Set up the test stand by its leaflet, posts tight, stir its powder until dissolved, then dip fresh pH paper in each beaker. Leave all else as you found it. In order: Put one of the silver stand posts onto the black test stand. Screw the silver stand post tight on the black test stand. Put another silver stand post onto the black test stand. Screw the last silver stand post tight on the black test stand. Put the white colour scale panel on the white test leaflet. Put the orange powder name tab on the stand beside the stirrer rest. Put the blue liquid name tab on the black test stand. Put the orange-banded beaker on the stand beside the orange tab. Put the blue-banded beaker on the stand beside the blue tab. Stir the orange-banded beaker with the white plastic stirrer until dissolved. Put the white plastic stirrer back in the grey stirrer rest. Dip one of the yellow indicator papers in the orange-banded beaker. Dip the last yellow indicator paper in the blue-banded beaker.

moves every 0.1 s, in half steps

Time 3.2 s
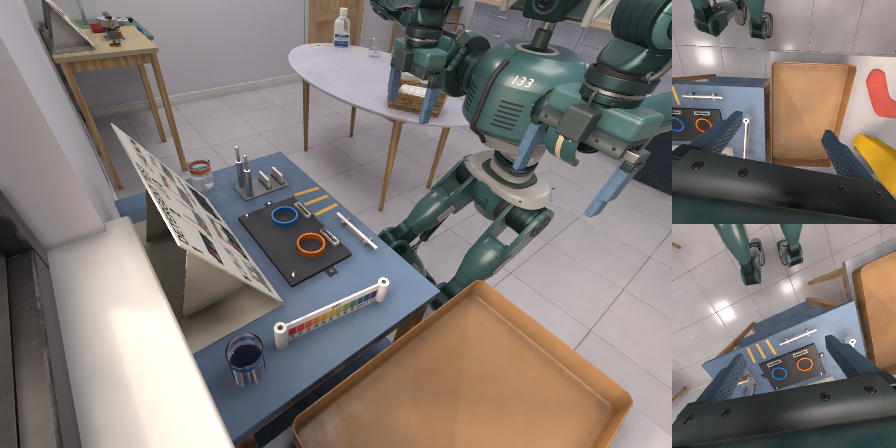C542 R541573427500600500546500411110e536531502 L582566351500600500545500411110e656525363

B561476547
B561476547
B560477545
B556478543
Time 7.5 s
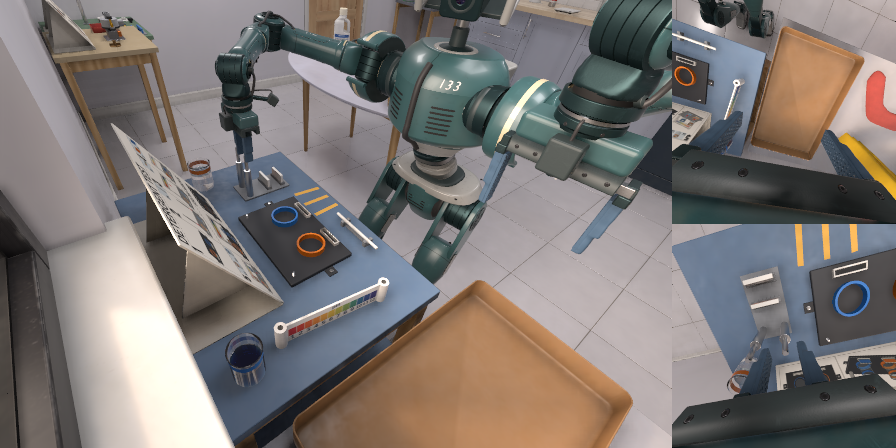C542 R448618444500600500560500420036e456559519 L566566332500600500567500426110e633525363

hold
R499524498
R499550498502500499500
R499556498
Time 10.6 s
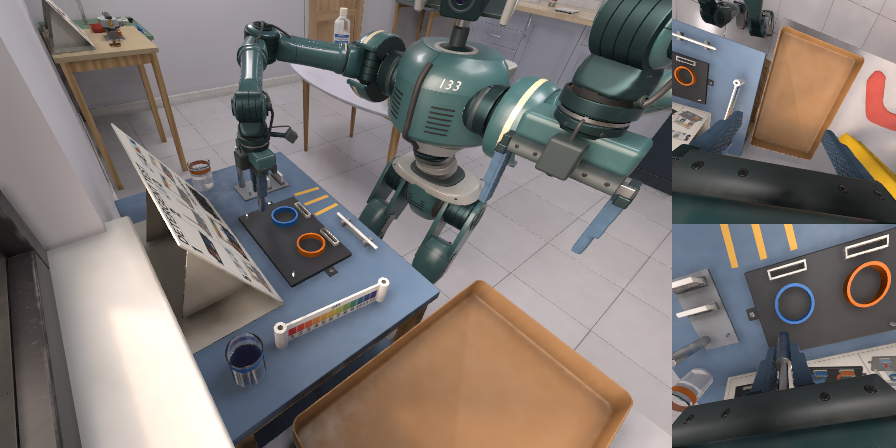C542 R463626415501600501559501419018e456560488 L566566332500600500567500426110e633525363

R543500416498504501500
R543502416
R544502413
R544502413500502500500
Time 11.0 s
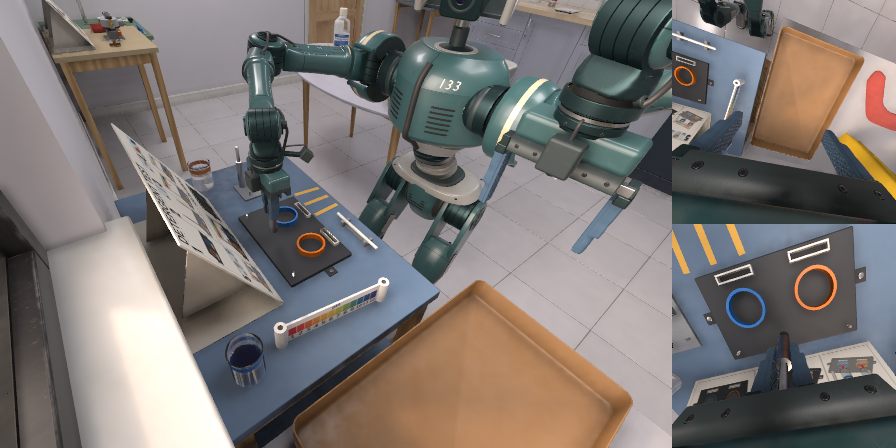C542 R472627396501600501557501418018e462562469 L566566332500600500567500426110e633525363

R545502415e550502418
R544504418498502501500
R539502423498502501500
R534502435
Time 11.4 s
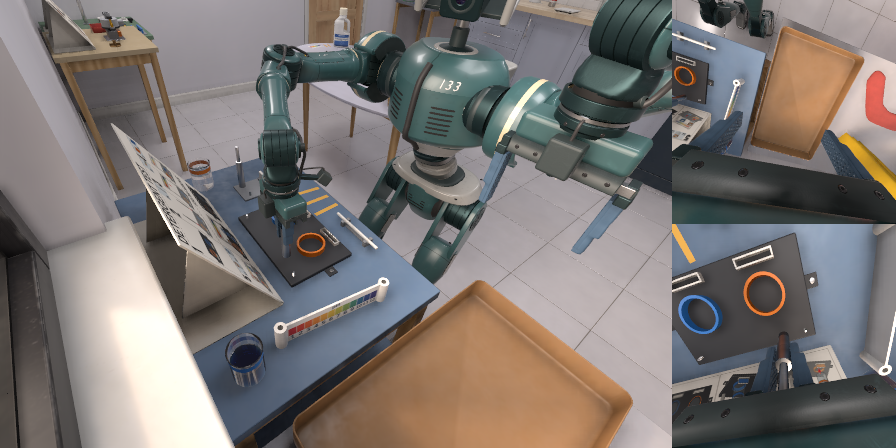C542 R482628378501600501556501417018e474563452 L566566332500600500567500426110e633525363

R523502453
R515502473498502501500
R505500488
hold
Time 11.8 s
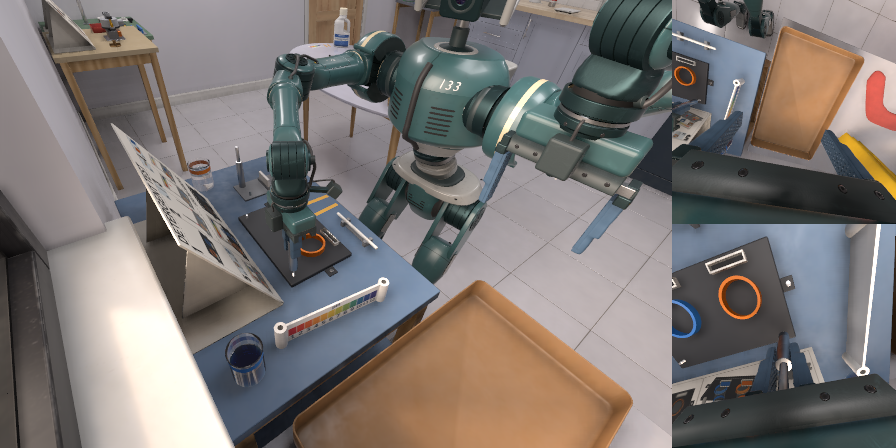C542 R486628371501600501555500416018e480565445 L566566332500600500567500426110e633525363

R500500500
hold
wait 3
R500504500
R500510500
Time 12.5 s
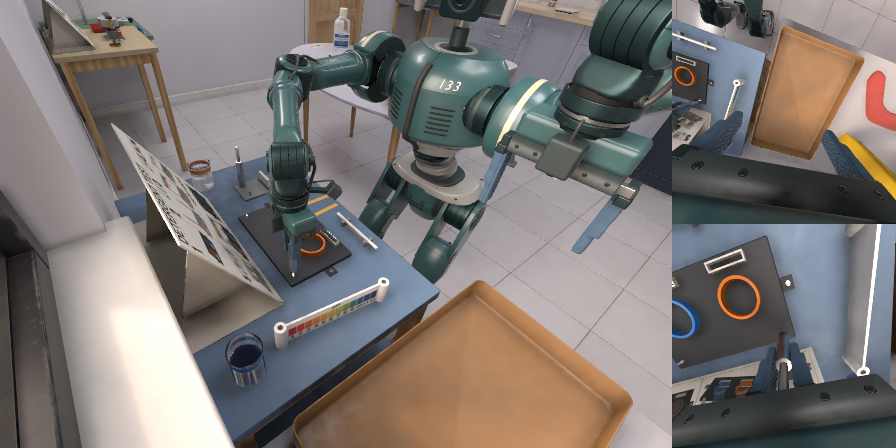C542 R486629371501600501555500416018e480565445 L566566332500600500567500426110e633525363

R502516499
R502516499
R500514500
R498508501
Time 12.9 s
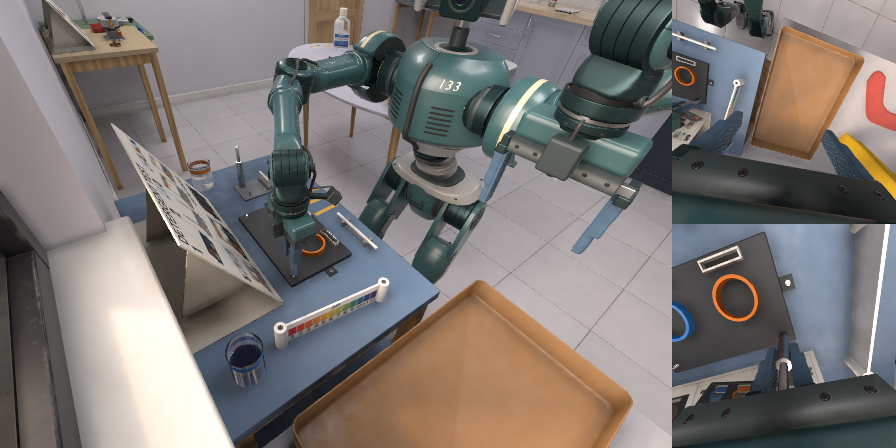C542 R486632371501600501555500416018e480567445 L566566332500600500567500426110e633525363

hold
R500500500
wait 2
R500504500
R500508500
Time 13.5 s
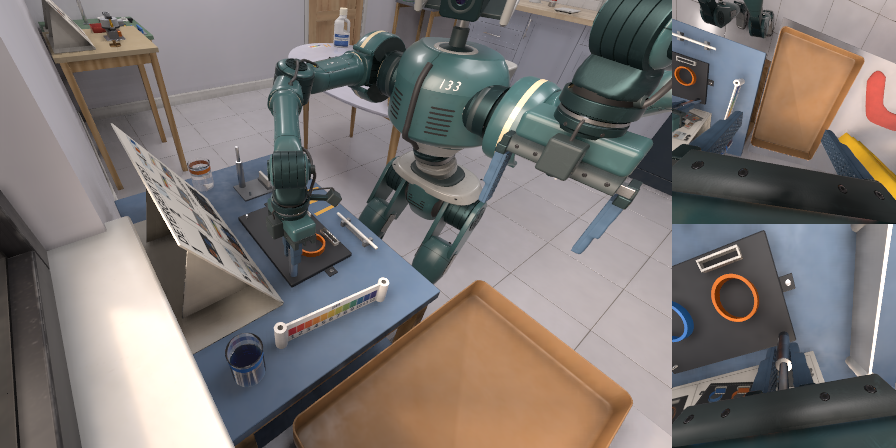C542 R486633371501600501555500416018e480567445 L566566332500600500567500426110e633525363

R500508500
R500506500500508500500
R500504500500546500500
R500504500500586500500
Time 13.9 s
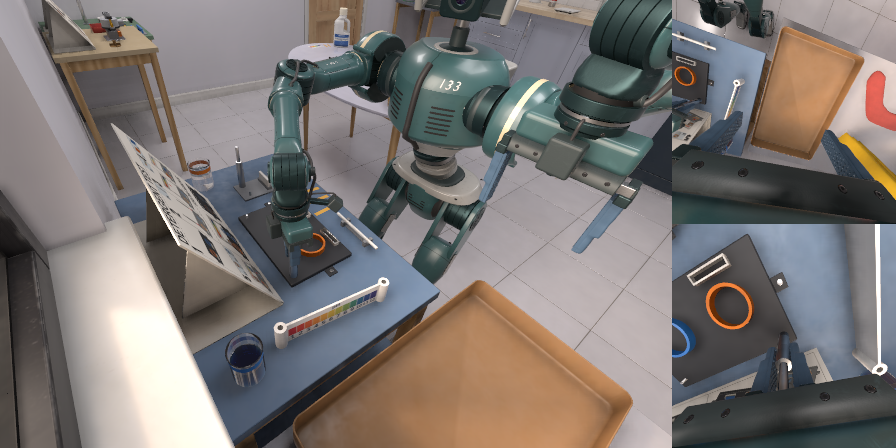C542 R486633371501600501534500406018e480568445 L566566332500600500567500426110e633525363

R500504500502604499500
R502504499502608499500
R502504499500608500500
R502504499500608500500
